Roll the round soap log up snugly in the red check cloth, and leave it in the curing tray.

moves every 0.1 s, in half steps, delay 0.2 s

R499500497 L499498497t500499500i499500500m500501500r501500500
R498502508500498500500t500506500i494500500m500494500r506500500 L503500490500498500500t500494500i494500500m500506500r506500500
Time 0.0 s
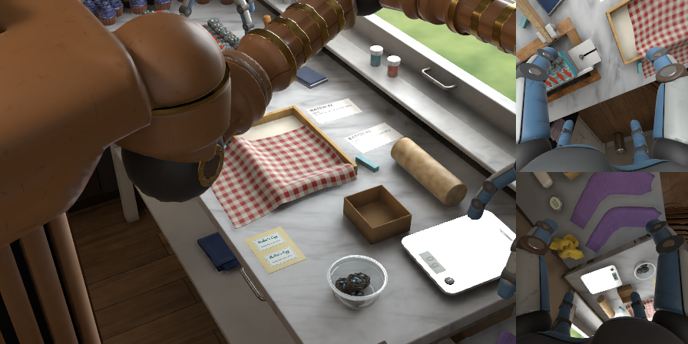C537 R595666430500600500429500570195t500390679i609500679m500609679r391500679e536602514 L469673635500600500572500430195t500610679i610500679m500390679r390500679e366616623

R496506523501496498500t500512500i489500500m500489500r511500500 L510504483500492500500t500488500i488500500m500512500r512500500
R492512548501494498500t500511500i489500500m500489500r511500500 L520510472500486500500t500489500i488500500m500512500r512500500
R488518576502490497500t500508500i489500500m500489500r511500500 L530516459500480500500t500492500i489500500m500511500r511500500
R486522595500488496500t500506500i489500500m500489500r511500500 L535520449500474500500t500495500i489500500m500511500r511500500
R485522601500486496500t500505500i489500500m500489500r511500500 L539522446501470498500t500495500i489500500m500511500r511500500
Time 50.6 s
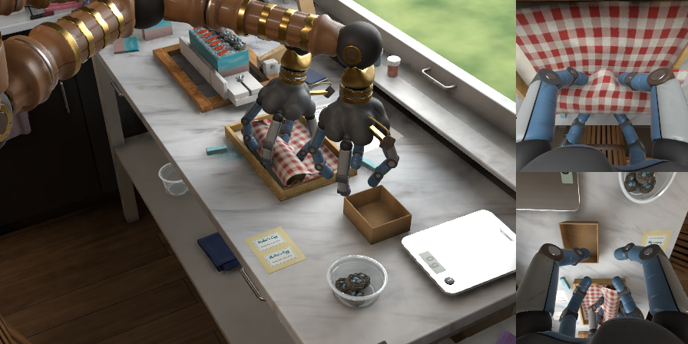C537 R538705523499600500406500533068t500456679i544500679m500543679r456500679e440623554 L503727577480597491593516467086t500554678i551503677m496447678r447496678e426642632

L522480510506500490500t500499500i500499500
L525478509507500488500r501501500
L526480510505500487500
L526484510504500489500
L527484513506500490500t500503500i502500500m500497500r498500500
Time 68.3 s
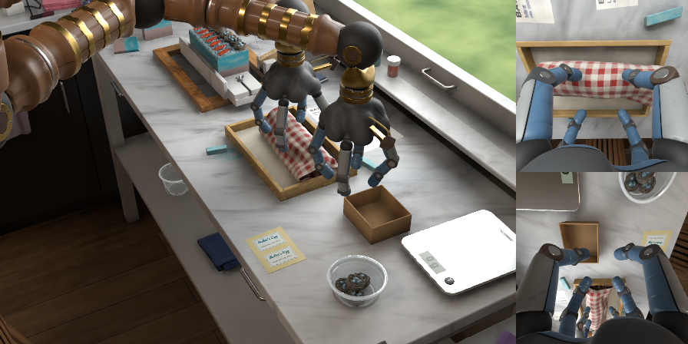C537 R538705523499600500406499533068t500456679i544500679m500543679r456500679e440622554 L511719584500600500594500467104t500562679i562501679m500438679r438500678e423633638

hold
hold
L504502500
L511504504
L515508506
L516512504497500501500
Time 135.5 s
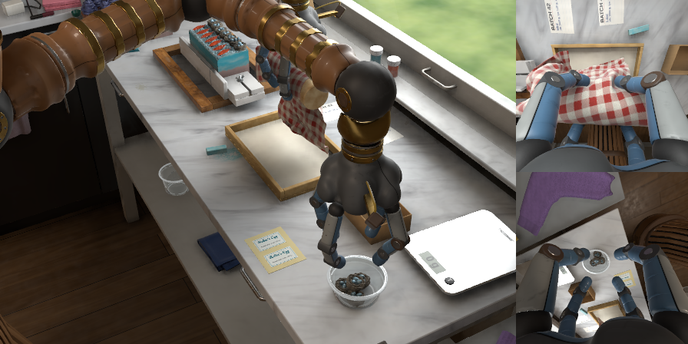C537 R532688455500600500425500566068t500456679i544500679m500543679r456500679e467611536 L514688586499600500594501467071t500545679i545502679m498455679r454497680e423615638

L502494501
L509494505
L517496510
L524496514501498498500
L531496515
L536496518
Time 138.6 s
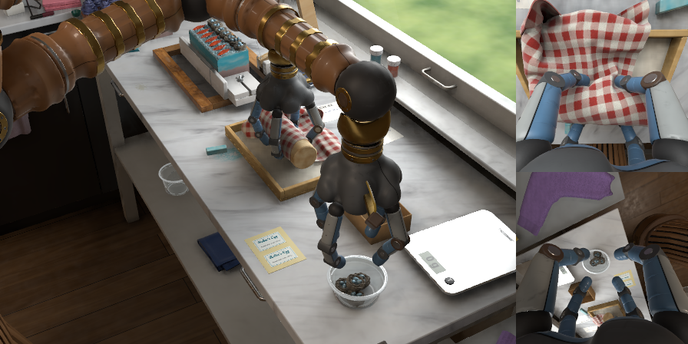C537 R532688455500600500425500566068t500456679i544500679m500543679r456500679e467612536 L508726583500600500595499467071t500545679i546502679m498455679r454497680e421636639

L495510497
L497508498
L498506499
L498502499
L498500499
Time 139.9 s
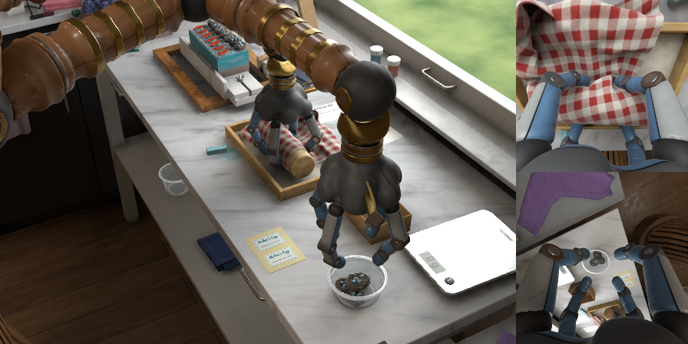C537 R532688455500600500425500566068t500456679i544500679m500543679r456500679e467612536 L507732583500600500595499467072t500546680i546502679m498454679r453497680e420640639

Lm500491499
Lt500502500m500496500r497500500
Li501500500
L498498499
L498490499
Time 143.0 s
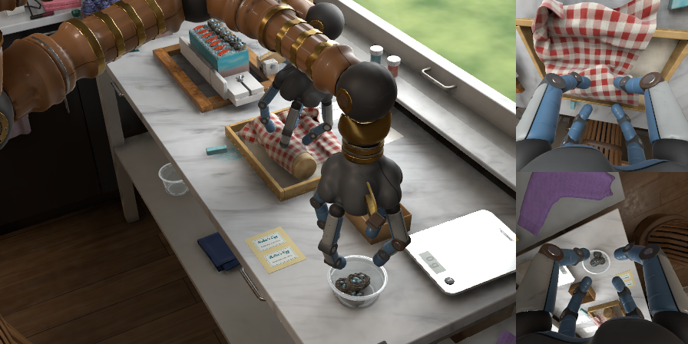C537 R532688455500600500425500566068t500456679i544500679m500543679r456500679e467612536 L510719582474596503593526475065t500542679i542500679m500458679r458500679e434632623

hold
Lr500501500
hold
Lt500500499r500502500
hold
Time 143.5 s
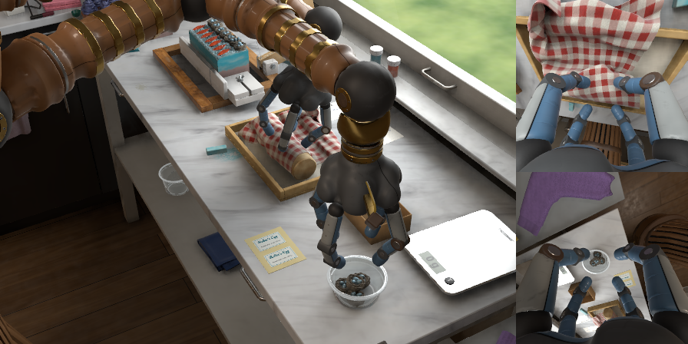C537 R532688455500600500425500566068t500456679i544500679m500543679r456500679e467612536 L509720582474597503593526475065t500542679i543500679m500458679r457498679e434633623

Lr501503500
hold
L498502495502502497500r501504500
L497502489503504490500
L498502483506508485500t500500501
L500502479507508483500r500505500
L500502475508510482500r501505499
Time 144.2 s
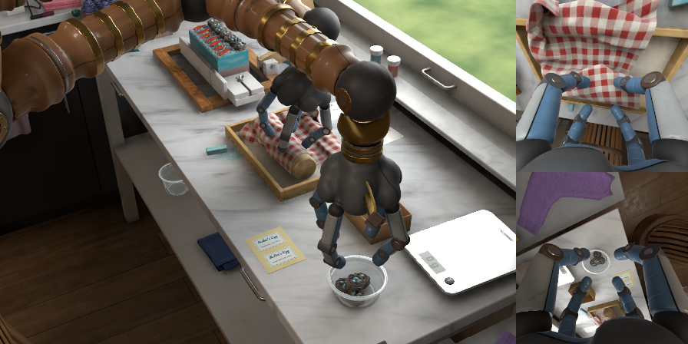C537 R532688455500600500425500566068t500456679i544500679m500543679r456500679e467612536 L509721581477597505594523474065t500543678i543500679m500458679r457498679e434632624

L501504473508510482500r501506499
L501504473508510482500
L500504475508510482500r502507500
L500506475508510482500r502508500
L502506476510510483500
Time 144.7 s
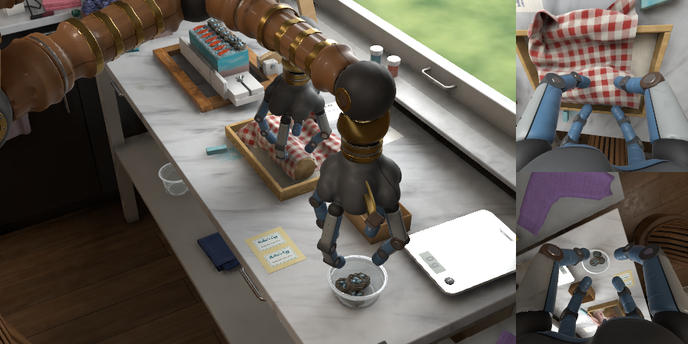C537 R532687455500600500425500566068t500456679i544500679m500543679r456500679e467612536 L510721575495599513594510466066t500543679i543500679m500458679r456498678e432629627

L503506474510510483500t500499499r503509500
L503508474510508483500r503510500
L503508479508508486500
L504506484506506490500m501504499r504511499
L503506490m501505499
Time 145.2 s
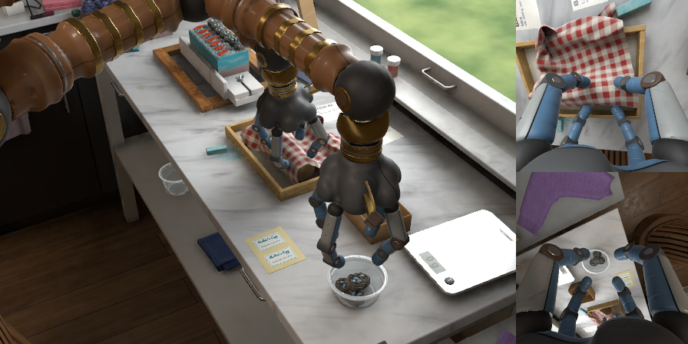C537 R532687455500600500425500566068t500456679i544500679m500543679r456500679e467612536 L511721569512597521591498459069t500543679i543500679m499454680r455497679e432627627

L501506494501502498500t500498500i496500499m501507498r506504498
Lt500495499i491500497m500511497r510501497
Lt500493498i490500497m500512496r512501496
L499506497
Lt500495498i498500499m501506498r509503497
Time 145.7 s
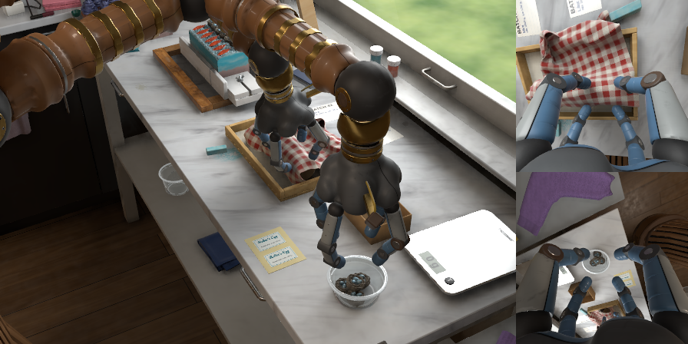C537 R532688455500600500425500566068t500456679i544500679m500543679r456500679e467612536 L512721567517596523590495456068t500543679i539500678m500456679r456498679e433626626

Lt500497500i502500501m501502500r506504499
Lt500498500i504500502m501501501r505504499
hold
Lt500498500i503500501m501500501r504504499
L497500498t500504500i507500500m501494500r498504499
L495494497t500512500i517500501m501485501r489504500
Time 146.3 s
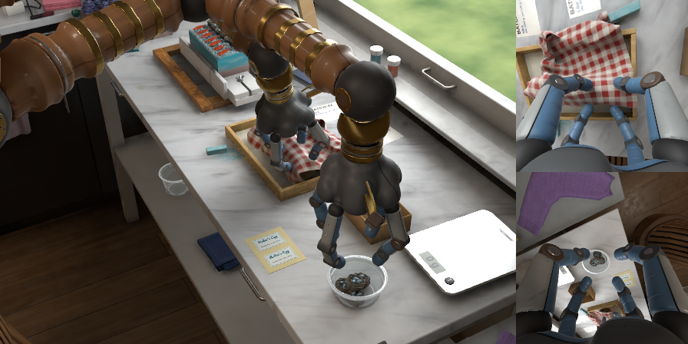C537 R532687455500600500425500566068t500456679i544500679m500543679r456500679e467612536 L512721567518596523590494456062t500542678i537500678m499461678r457496679e433626626

L493482496t500517500i521500501m500481501r484503500
L493472501496500503500r486501500
L492470514493498505500i509500500m500492500
L493474528488496509500
L495478538483496511500
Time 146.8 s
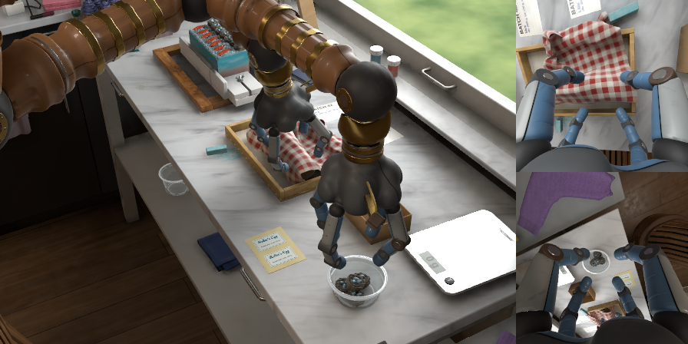C537 R532688455500600500425500566068t500456679i544500679m500543679r456500679e467612536 L511717567516596521590495456096t500559679i558500679m500443679r442500679e432624627

L494480544482494513500m500499500
L494480544482494513500
L494480540482496513500
L492484530485496510500
L495490518492496507500
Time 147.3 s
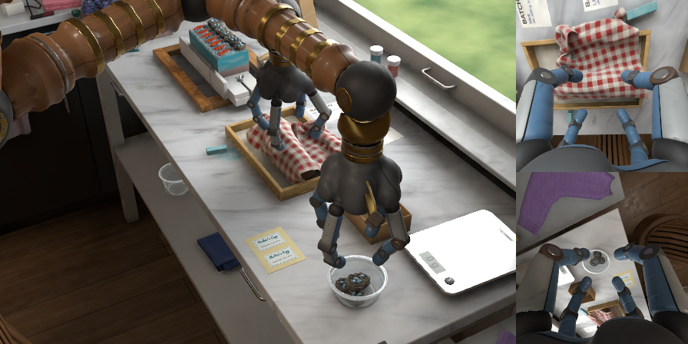C537 R532688455500600500425500566068t500456679i544500679m500543679r456500679e467612536 L510711578504600506592498461099t500560679i560500679m500441679r441500679e425624636

L497496510496498503500
hold
hold
hold
L497510498i499500500m500501500r501500500
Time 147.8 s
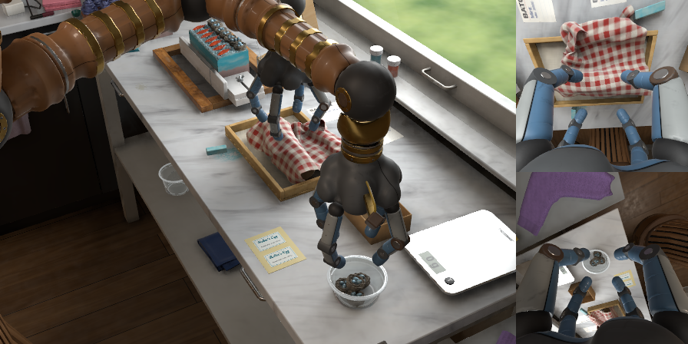C537 R532687455500600500425500566068t500456679i544500679m500543679r456500679e467612536 L509710582500600500593500463099t500560679i560500679m500441679r441500679e422625639

L496524500t500497500i494500499m500506499r505500499
L495538502502502501500t500499500i499500500m500501500r501500500
L492548502
L493546501500502500500
L495540502
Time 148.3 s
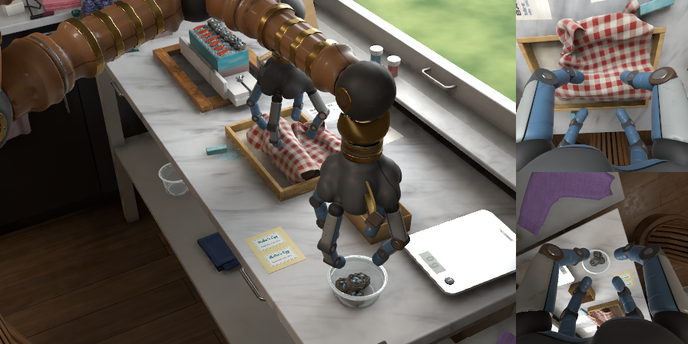C537 R532687455500600500425500566068t500456679i544500679m500543679r456500679e467612536 L508717582500600501592501462095t500558679i557500679m500443679r443500678e423628639

L497534501
L498532499
L498530499
L497528501
L497522501
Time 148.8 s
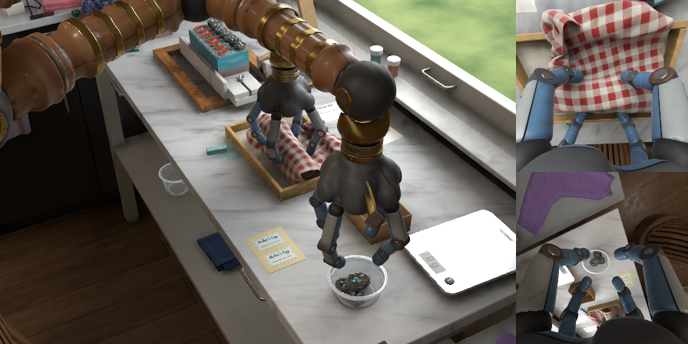C537 R532687455500600500425500566068t500456679i544500679m500543679r456500679e467612536 L508728582499600500592501461097t500559679i558500679m500442679r442500679e423634638

L498516499
L497508498
hold
Lm500499500
Lt500498500i497500500m500502500r502500500
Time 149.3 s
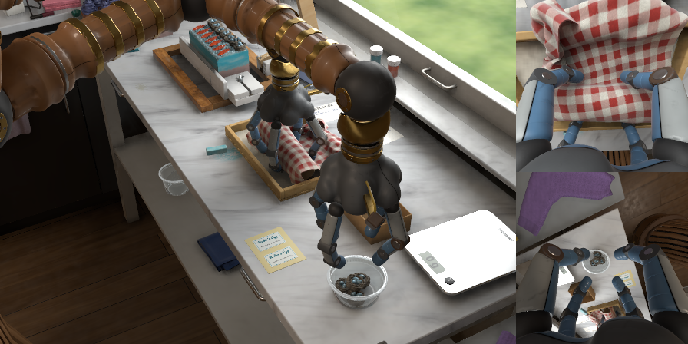C537 R532687455500600500425500566068t500456679i544500679m500543679r456500679e467612536 L508732582499600500592501461097t500559679i559500679m500442679r442500679e423637637

Lt500492500i492500500m500508500r508500500
Lt500489500i488500500m500512500r512500500
Lt500489500i489500500m500511500r511500500
Lt500497499i495500499m500504499r504500499
L498500499t500493498i489500497m500509497r510501497
Lt500490497i485499496m501514496r514501496
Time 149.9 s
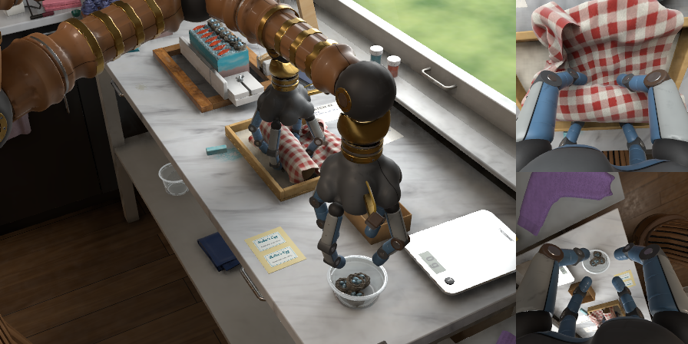C537 R532688455500600500425500566068t500456679i544500679m500543679r456500679e467612536 L508732582500600501592501461080t500550679i551500679m500450679r450499679e423637637

L498496499m501513497
L497492498
L497484498
L498476499t500492498m503510497r511504497
L497470498i490497497
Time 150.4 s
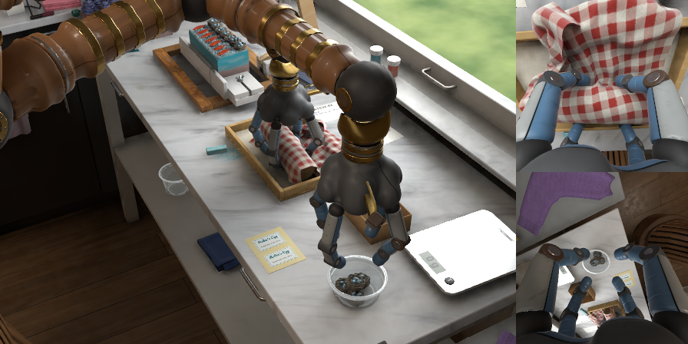C537 R532688455500600500425500566068t500456679i544500679m500543679r456500679e467612536 L508732582500600500592501461073t500547678i545503678m497454678r454496678e422637637

L495466497500498500500m503510497
L495464497t500492498i490497497r511505497
L496466500
L496470500
L497478498500498500500t500491498i490496497m504510498
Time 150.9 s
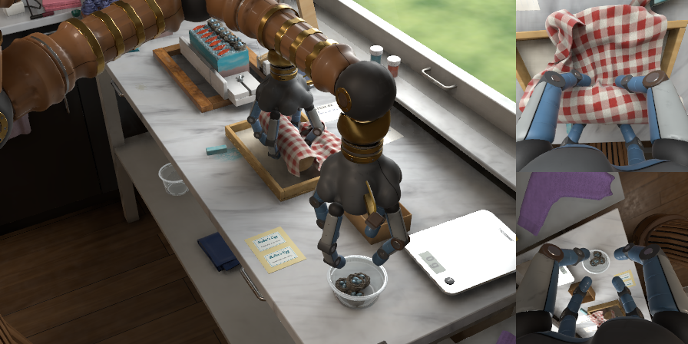C537 R532687455500600500425500566068t500456679i544500679m500543679r456500679e467611536 L507725582500600500593500462071t500546678i544504678m496456678r455495678e422633638

L497486496
Lm504510497r511505497
L498494499i489496497
Li490496497
Lt500492498i491496498m504508498r510505498
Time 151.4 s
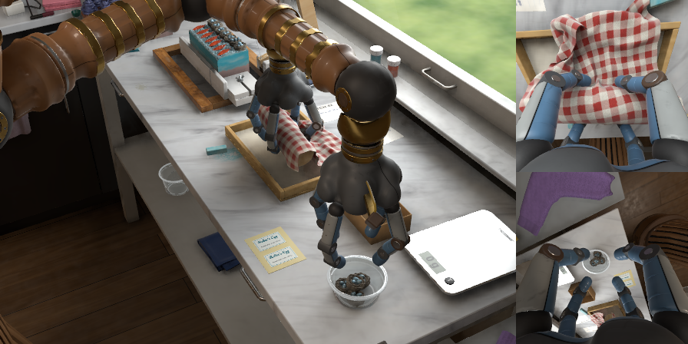C537 R532688455500600500425500566068t500456679i544500679m500543679r456500679e467612536 L507722582500600500593500463070t500546679i544504678m496456678r455495678e422631639

hold
Lt500493498i492496498m504507498r509505498
Lt500494498i494496498m504506498r508506498
Lt500495499i495496499m504505499r506506499
Lt500496499i497496499m504503499r504506499
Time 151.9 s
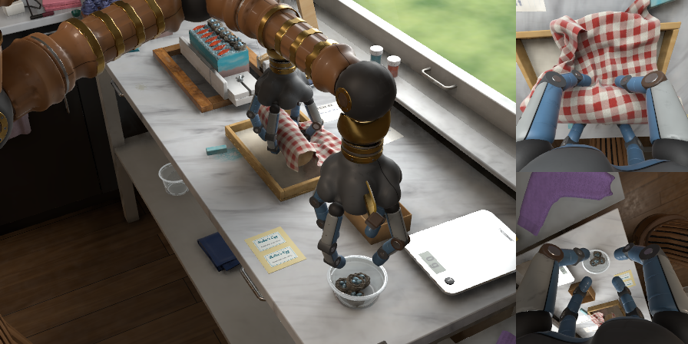C537 R532688455500600500425500566068t500456679i544500679m500543679r456500679e467611536 L507722582500600500593500463070t500546679i543504679m496456678r455494679e422631639

Lt500497499i498496499
Lm503502499r503505499
hold
Lm503502500
Lt500496499m503504499r505505498
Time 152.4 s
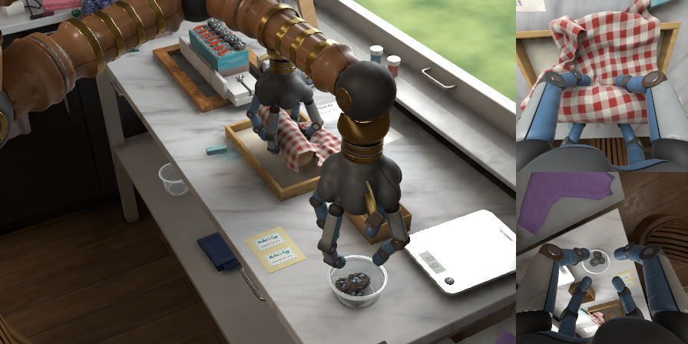C537 R532688455500600500425500566068t500456679i544500679m500543679r456500679e467612536 L507722582500600500593500463071t500546679i545503679m497455679r454495679e422631639

Li496497499r506505498
hold
Lm503505499
hold
hold
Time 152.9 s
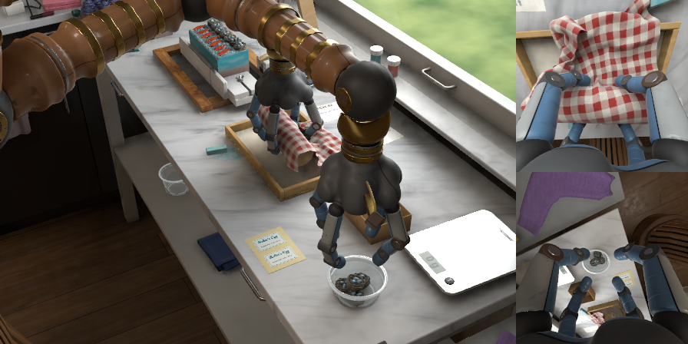C537 R532688455500600500425500566068t500456679i544500679m500543679r456500679e467612536 L507722582500600500593500463072t500546679i545503679m497455679r454496679e422631639

Lm503504499
Lr505504499
Li496497499
Lm503503499
Lt500497499i497497499r505504499
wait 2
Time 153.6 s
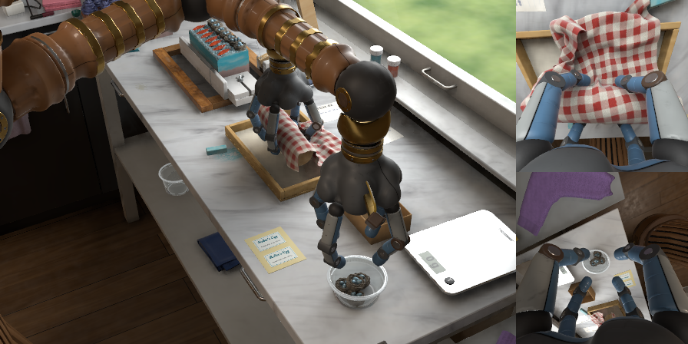C537 R532688455500600500425500566068t500456679i544500679m500543679r456500679e467612536 L507722582500600500593500463072t500546679i545503679m497455679r453496679e422631639

Lm503503499r504504499
hold
hold
Lr505504499
hold
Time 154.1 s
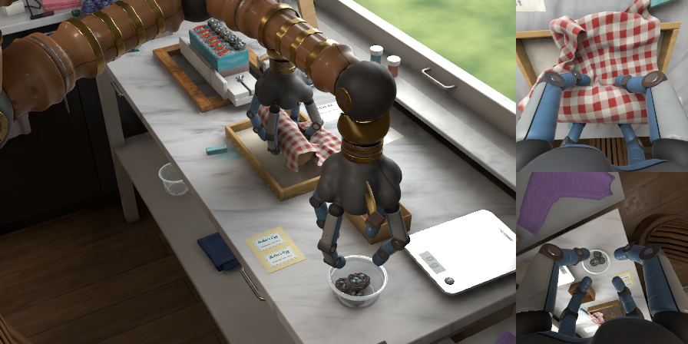C537 R532688455500600500425500566068t500456679i544500679m500543679r456500679e467612536 L507722582500600500593500463072t500546679i545503679m497454679r453496680e422631639

hold
hold
hold
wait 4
L497488498
L495482497
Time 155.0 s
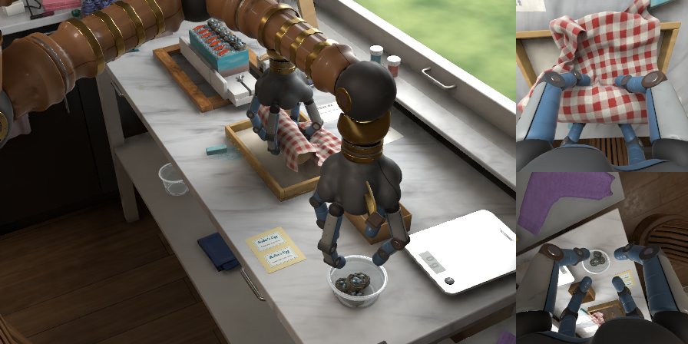C537 R532688455500600500425500566068t500456679i544500679m500543679r456500679e467612536 L507722582500600500593500463072t500546679i545503679m497454679r453496680e422631639

L492472498
L490464497e495496504
L489456496500498500500e494490506
L484452496
L481448494500498500500
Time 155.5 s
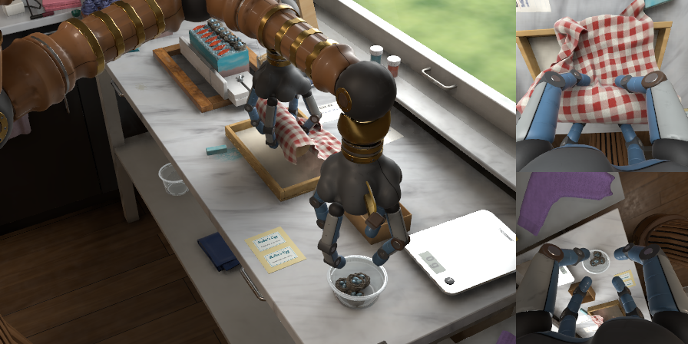C537 R532688455500600500425500566068t500456679i544500679m500543679r456500679e467611536 L506716581500600500593500463072t500546679i545503679m498454679r453496680e421629640

L476446489500498500500
L474446490500498500500
L472446489
L470448488501498503500
L468448487
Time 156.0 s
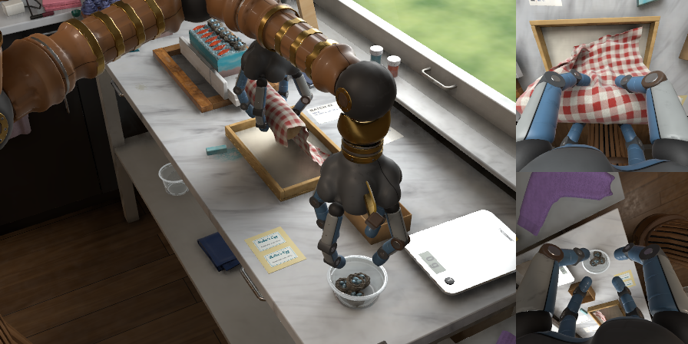C537 R532688455500600500425500566068t500456679i544500679m500543679r456500679e467612536 L500702580501600500594499465072t500546679i545503679m498454679r453496680e418622644

L468452487500498500500
L465460485
L463468484
L462474481
L466480483m502504499
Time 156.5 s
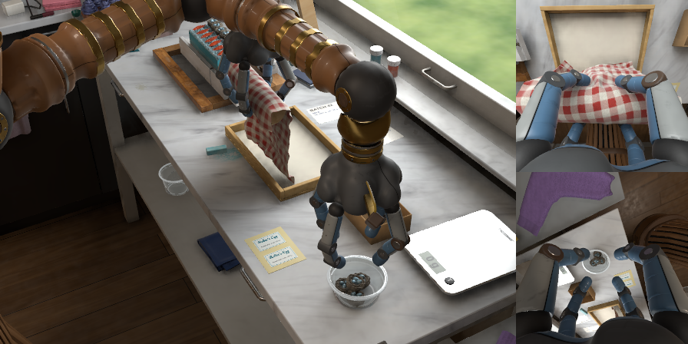C537 R532688455500600500425500566068t500456679i544500679m500543679r456500679e467612536 L492692577501600500594499467072t500546679i545503679m498454679r453496680e414615647

L471484486
L478488490
L484490491
L491492495
hold
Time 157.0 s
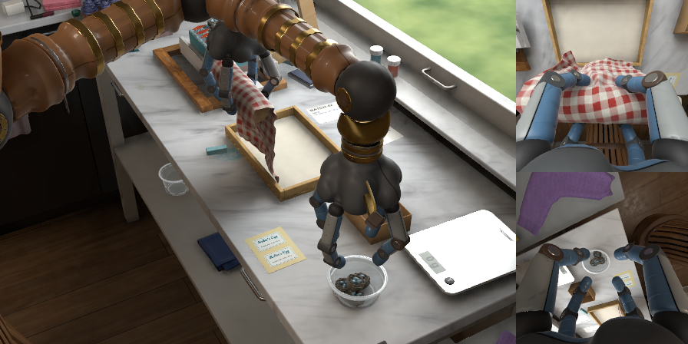C537 R532688455500600500425500566068t500456679i544500679m500543679r456500679e467612536 L484688573501600500594499467072t500546679i545503679m498454679r453496680e412612648

hold
hold
hold
hold
hold
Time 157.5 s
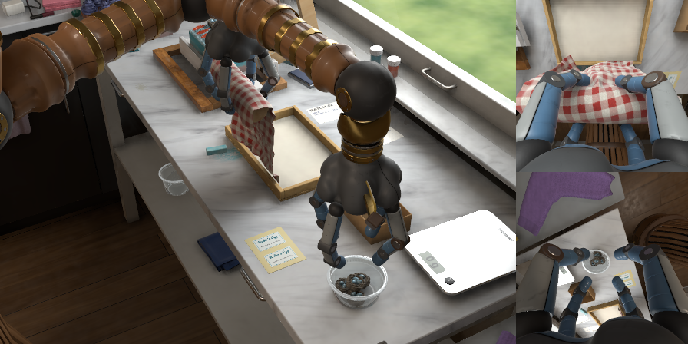C537 R532688455500600500425500566068t500456679i544500679m500543679r456500679e467612536 L483687573501600500594499467072t500546679i545503679m498454679r453496680e411612649

L494498499
L489502499
L485506498
L484510500501498503500
L488516505
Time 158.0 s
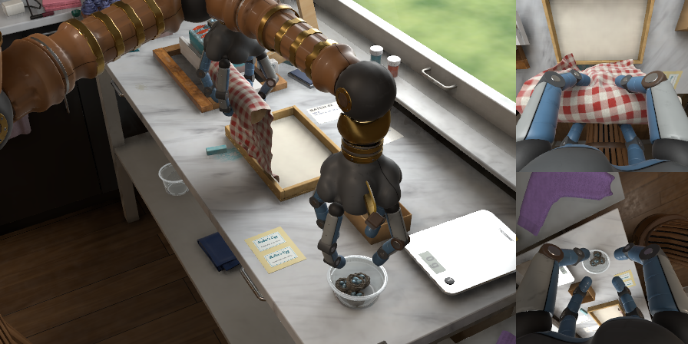C537 R532688455500600500425500566068t500456679i544500679m500543679r456500679e467612536 L482688572501600500594499467072t500546679i545503679m498454679r453496680e411612649

L495522504
L506522506
L516522509
L525522512
Re504504497 L530524512e512528491
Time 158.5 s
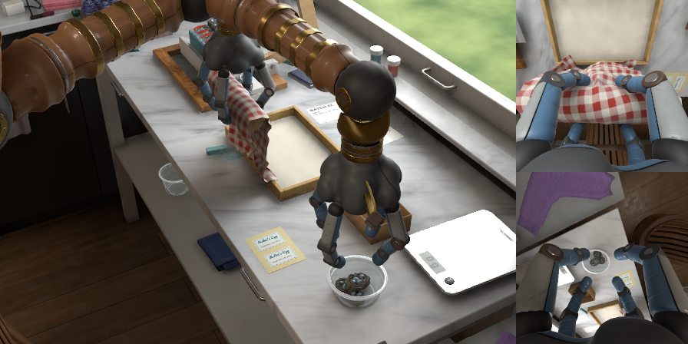C537 R532687455500600500425500566068t500456679i544500679m500543679r456500679e467612536 L482695574499600500595501467072t500546679i545503679m498454679r453496680e411615650

L532524513e514528492
L530528512
L530528512
L529530514i496497499
L531530515
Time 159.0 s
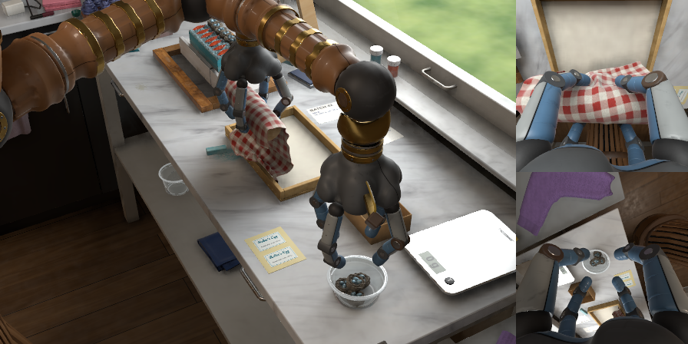C537 R532688455500600500425500566068t500456679i544500679m500543679r456500679e467612536 L491704578499600500595501467073t500546679i545503679m498454679r453496680e413621647

L532528513
L532528513
L529528514
L530528512
L532528513
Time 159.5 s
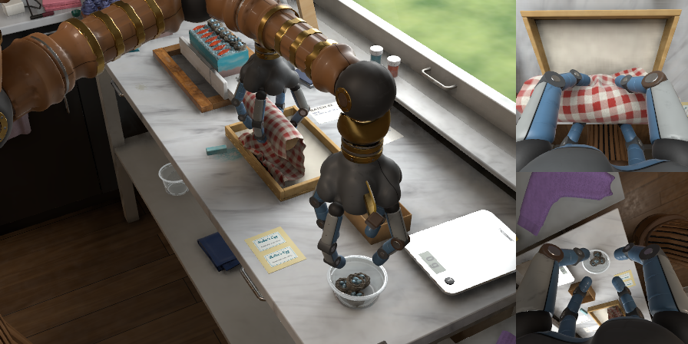C537 R532688455500600500425500566068t500456679i544500679m500543679r456500679e467612536 L500714582499600500595501468073t500546679i546503679m498454679r453496680e417627644

L531530515
L529530514
L530526512
L527522513
L524518511
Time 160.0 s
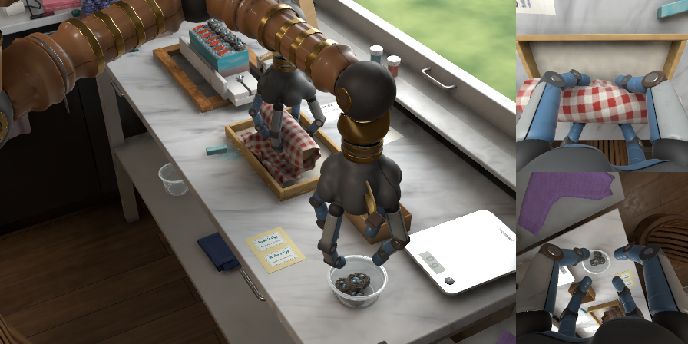C537 R532688455500600500425500566068t500456679i544500679m500543679r456500679e467612536 L509724586499600500595501467073t500546679i546503679m498454679r453496680e421632640

L520516509
L517512507
L514512508
L512510507
L509506505
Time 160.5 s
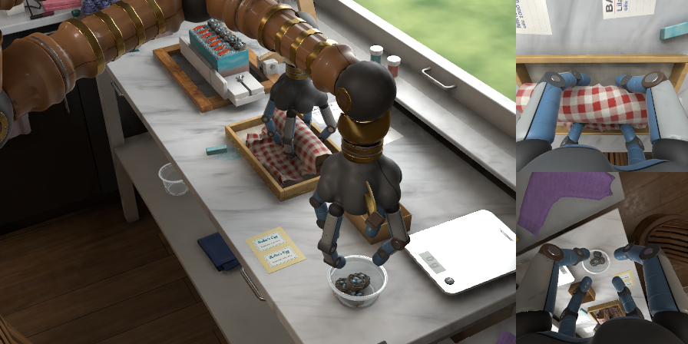C537 R532688455500600500425500566068t500456679i544500679m500543679r456500679e467612536 L516730589499600500595501467072t500546679i545503679m498454679r453497680e424636635

L503502502
L500500500
L500498500
hold
hold
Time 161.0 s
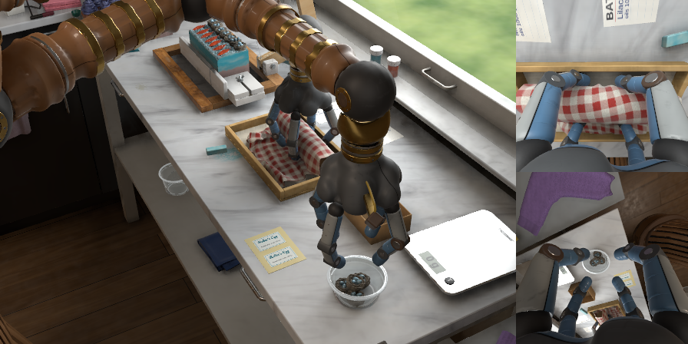C537 R532687455500600500425500566068t500456679i544500679m500543679r456500679e467612536 L518732590499600500595501467072t500546679i545503679m498454679r453497680e426638633

L498500499
L497500498t500501500i501497500m503500500r501504499
L495500497t500508500i508497500m502492500r493504499
L493500496501500498500t500513500i513497500m502487500r488503500
Lt500511499i513497499m502486500r488502499
L492500498m501488500r490501500
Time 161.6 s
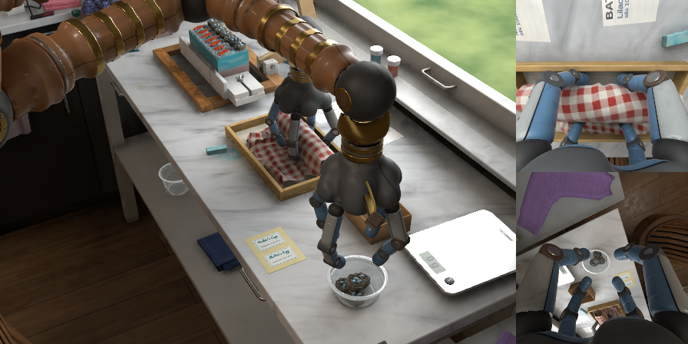C537 R532688455500600500425500566068t500456679i544500679m500543679r456500679e467612536 L518732590499600500595501467080t500551679i550501680m499451679r450499679e426638633

L492500498499502497500t500502500i506500500m501491500r493501500
L494498499i503501500m500493500r498500500
L494498499i501501500r501500500
L495498497i499500500
L493498496t500499500m500499500
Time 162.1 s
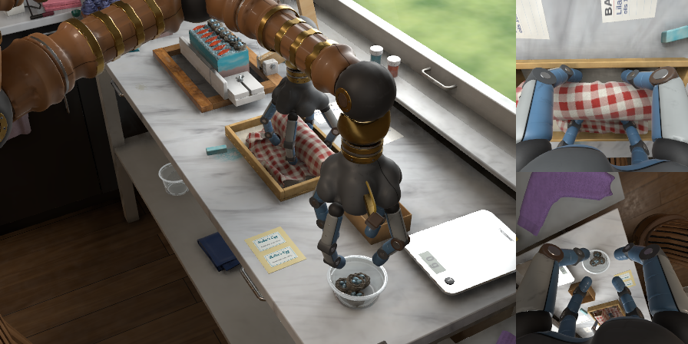C537 R532688455500600500425500566068t500456679i544500679m500543679r456500679e467612536 L517732590500600500594500467102t500560679i561500679m500438678r438500679e425637635

L493496496t500495499i494500499m500507499r505500499
L491490495t500492498i489500498m500512498r510500498
L488484493m500511499
L483480493t500496500i494500500m500506500r505500500
L480478491i498500500m500501500
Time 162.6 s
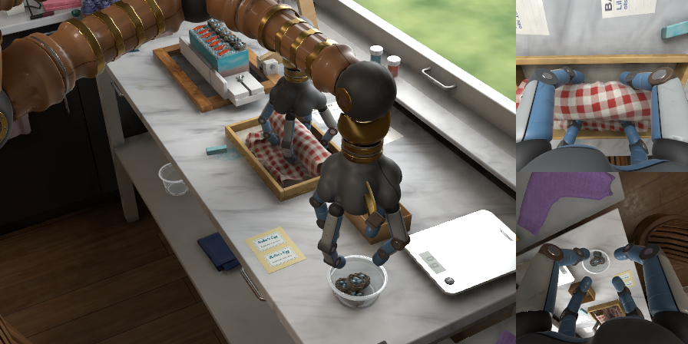C537 R532688455500600500425500566068t500456679i544500679m500543679r456500679e467612536 L515731589501600500594499467090t500554678i554500678m500444677r446500678e424637636

L478476490i499499500m501500500r501501500
L476476489t500499500i501498500m501498501r499502500
L477476487
L477478487
L475482488
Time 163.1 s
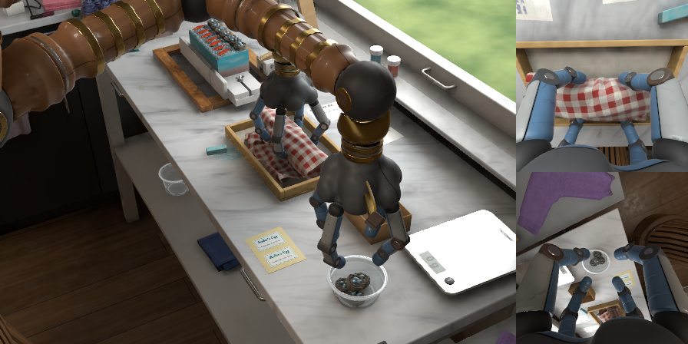C537 R532687455500600500425500566068t500456679i544500679m500543679r456500679e467612536 L510726587501600500594499467090t500554679i554501678m499444678r444498679e421634639

L473486487
L473488487500500500500
L475488488
L478490490
L480492491
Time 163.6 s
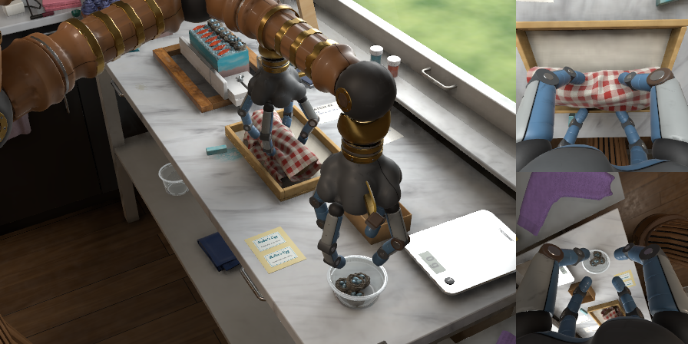C537 R532688455500600500425500566068t500456679i544500679m500543679r456500679e467612536 L503721583502600500594499467091t500554679i555500678m500443679r444500679e418631642

L480492491
L479494488
L481494489
L482496492
L483498490e497514501
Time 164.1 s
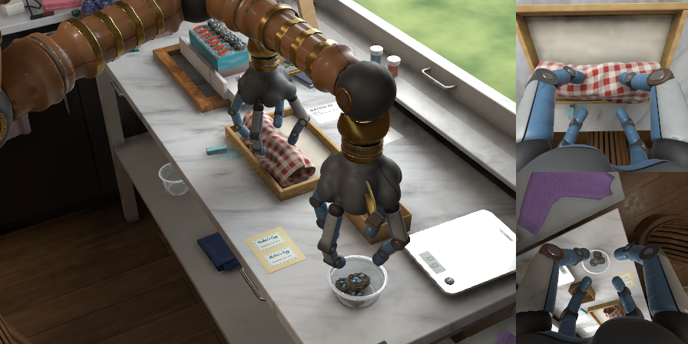C537 R532688455500600500425500566068t500456679i544500679m500543679r456500679e467612536 L498719581502600500594499467091t500554678i556501678m500443679r444500679e416629644

L484498491e497514501
L488500493e501508498
L491502495
hold
L497502498
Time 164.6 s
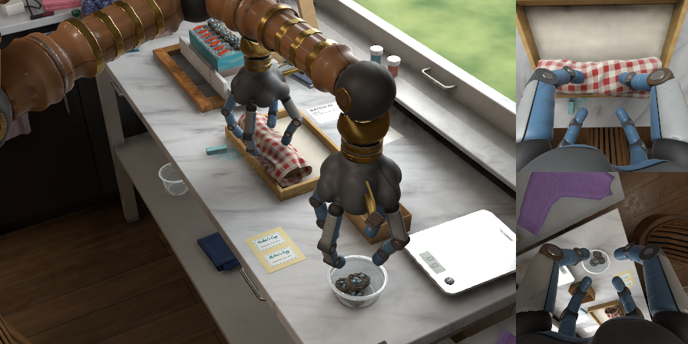C537 R532687455500600500425500566068t500456679i544500679m500543679r456500679e467612536 L495718579502600501594499467091t500554678i556501678m500443679r444500679e415630645

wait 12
Lt500501500i500499501
Lt500503500i502499501m500498500r498500500
L497504498498498503500t500506500i505499501m500496500r495500500
Lt500507500i506499500m500495500r494500500
L499506502496498503500
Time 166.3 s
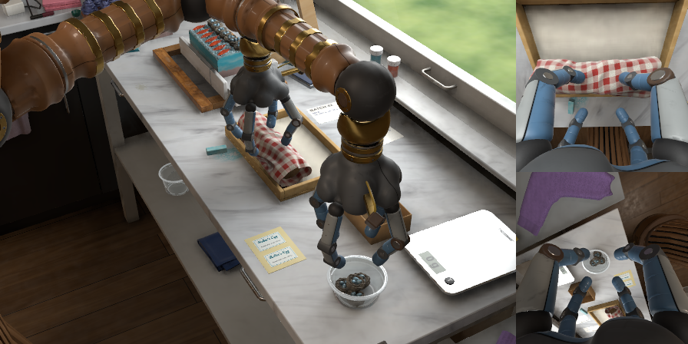C537 R532687455500600500425500566068t500456679i544500679m500543679r456500679e467612536 L494718579501600501594499467094t500556679i556502678m500442679r443500679e415629646

L503508504i505497501
L508512507496498503500i504496501
L511518509496500507500i504495501
L515522511492500514500i503494501
L516524509488500521500i500497501m500501500r501500500
